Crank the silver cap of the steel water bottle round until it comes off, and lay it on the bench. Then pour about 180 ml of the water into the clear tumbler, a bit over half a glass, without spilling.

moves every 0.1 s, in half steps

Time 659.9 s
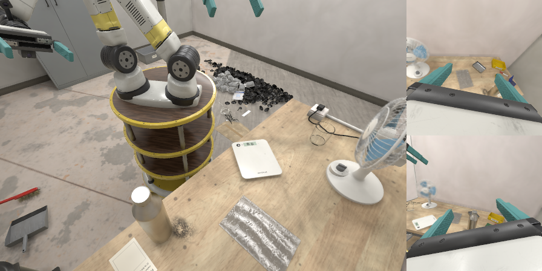C546 R402549364576507435443461428110e391495469 L521530375525550417406492466110e422513456

R501498501500500500460 L503500503
R504500498501500501460 L500504500500502500500
R508504497503500503460 L498508496500504500500
R515510490505500507500 L494518489500506500500
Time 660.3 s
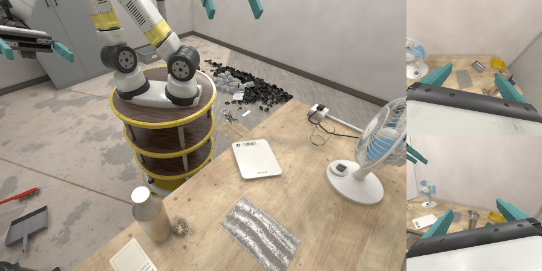C546 R403550363576509435443461428110e391495469 L521531374524550417406492468110e422513457

R525514479509500511500 L488530481500512500500
R534520469513500515500 L482542470501518499500
R541526462516500521463 L479554461501522499500
R548534454519500523500 L474562449500526497500e546474512
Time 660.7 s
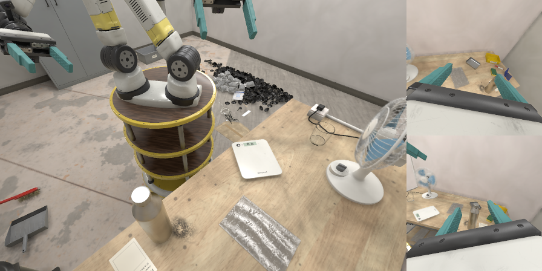C546 R410555355574525438449462423068e392495468 L516542366512550414402493482110e427511460

R553538448521500528500 L472566439500532497500e565464506
R556538445522500529500 L473568432503534497500e588456497
R556538445522502529500 L477566427503534497500e601452485
R556540445524502527500 L476566429500534497500e608456475
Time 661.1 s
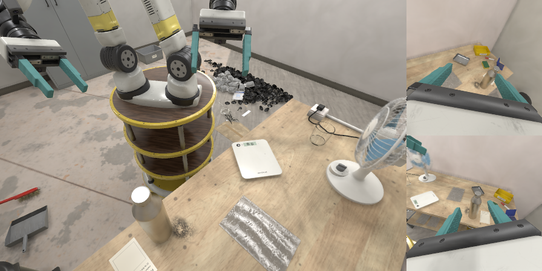C546 R422564343566550444456466417068e390495462 L510556350491552415400495507110e445502460

R555540447524500527500 L475570433500532497500
R555538447522500529500 L472576439501530499500
R555536447522500529500 L470580447501528499500
R555534447522502529500 L466582455500528497500
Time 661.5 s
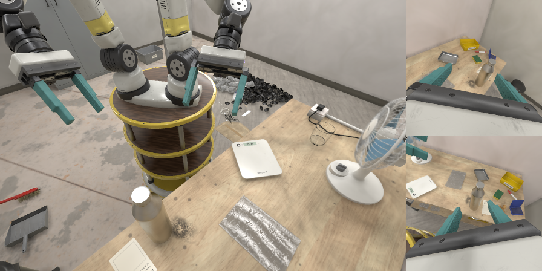C546 R434573331554572456464472411068e386497447 L504574337473553419404497529110e469495452

R552536447522502529500 L463584460500528497500
R550536449524500527500 L460586466501528499500
R549538447524500527500 L456586471501528499500
R549536447522502529500 L458586469501530496500
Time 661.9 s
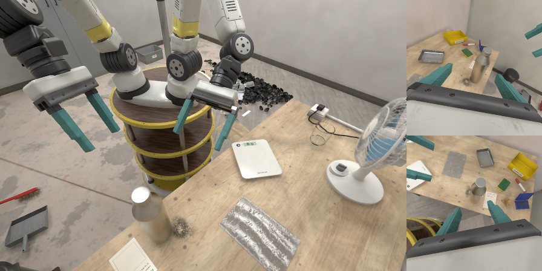C546 R446581319537588470469482407068e390502424 L495593328458554427413498549110e494496439

R550536449522502529500 L459584465501530496500
R549534450522500529500 L462582459501530499500
R548534449522500529500 L463580455503532497500e611562412
R546530450522500526500 L469572455501530496500
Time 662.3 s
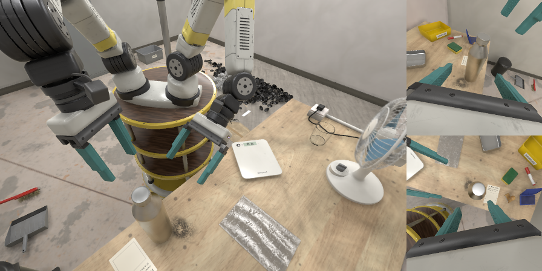C546 R457588307516598487472492404068e406515399 L487611318443556440427499569110e518506421

R542526455519500523500 L473564459500526497500
R533520465515500519500 L475554468501522499500
R526514472512500517500 L479544475501516499500
R518508481509500511500 L487530482500512497500
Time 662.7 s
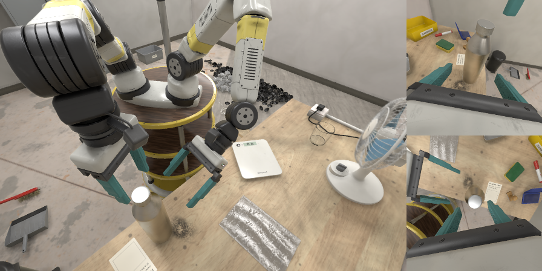C546 R464593300503600498472499404068e426538381 L482622312435557449438499578110e530518406

R511508491505500507500 L493518490500508497500
L494506497
L497500500
R497498506500500500500
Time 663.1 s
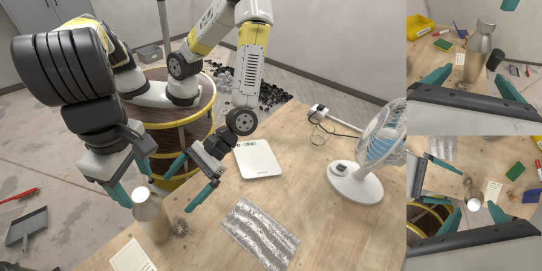C546 R466594298500600500472500404068e433549377 L481625310434558451441500581110e530520403

R499500504
hold
hold
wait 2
L497498503
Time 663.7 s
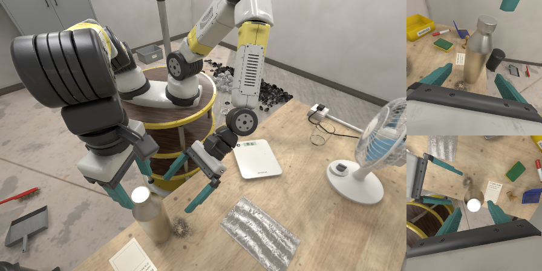C546 R466594298500600500472500404068e434552376 L481625310434558451441500580110e531520403

L496496504
hold
hold
hold
R497502506 L493504499
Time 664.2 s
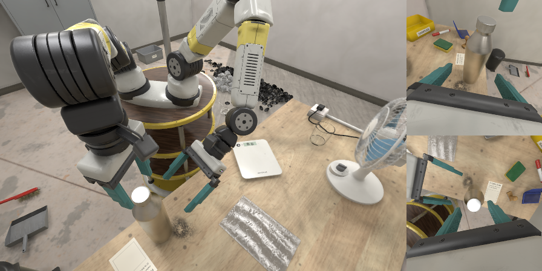C546 R466594298500600500472500404068e434552376 L481624310434558451440500580110e530520403

R497506506 L483510492
R496514504 L470522483
R496522507 L458532475
R496530507 L449540467
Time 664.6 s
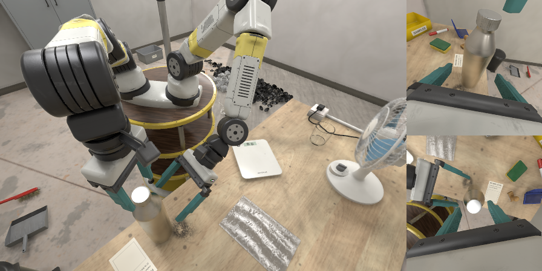C546 R466598298500600500472500404068e432548377 L474630305434558452441500580110e532525398

R496532507 L446544464
R496528504 L449542467
R496522504 L454534471
R496514504 L465524479
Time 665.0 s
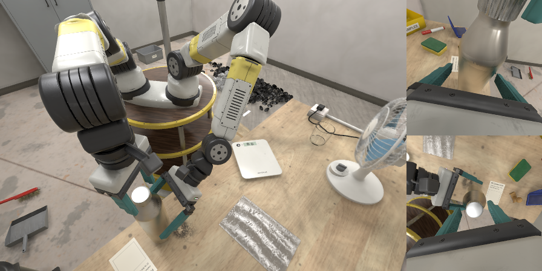C546 R465604298500600500472500404068e429544378 L464639297434558452441500581110e533535387

R497508503 L478516488
R499504504 L486508495
L491504498
hold
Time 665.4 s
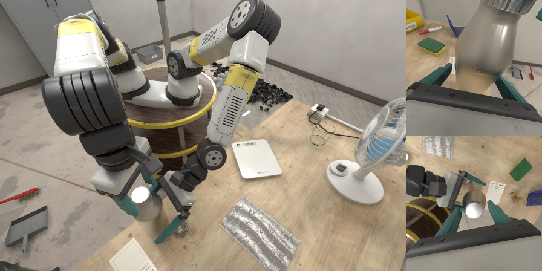C546 R465605298500600500472500404068e428543379 L461641296434558452441500580110e533538384

hold
R499500504500500500460 L500498503500500500460
R499500504500500500460 L497498503500500500460
R497498503500500500460 L497498503500500500460
R497498503
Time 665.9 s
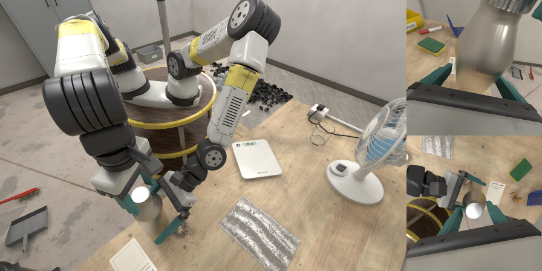C546 R465605298500600500472500404051e429544378 L461641296434558452441500580110e533538384

R497498503499500499460
R499498504499500499490 L499498501500500500460
R497498503500500500490 L497498503500500500460
R499498504500500500490 L497498503500500500490
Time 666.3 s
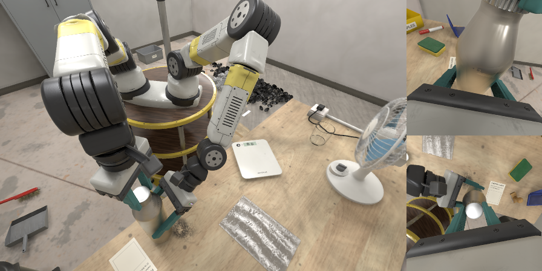C546 R465605298500600500472500404041e429544378 L461641296434558452441500580077e533538384

L497498503500500500490
L497498503500500500490
hold
hold
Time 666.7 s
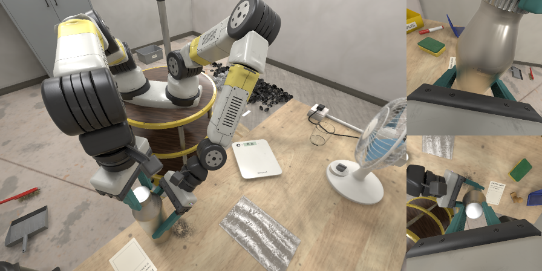C546 R465605298500600500472500404041e428544379 L461641296434558452441500580077e533538384

hold
hold
hold
hold
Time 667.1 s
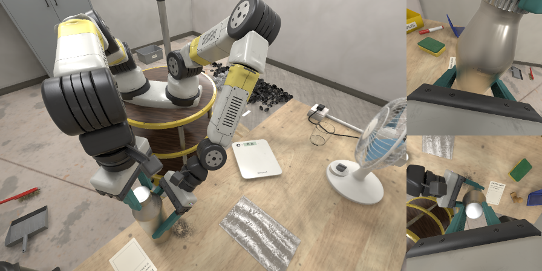C546 R465605298500600500472500404041e428544379 L461641296434558452441500581077e533538384

R496498507
hold
hold
R497498506
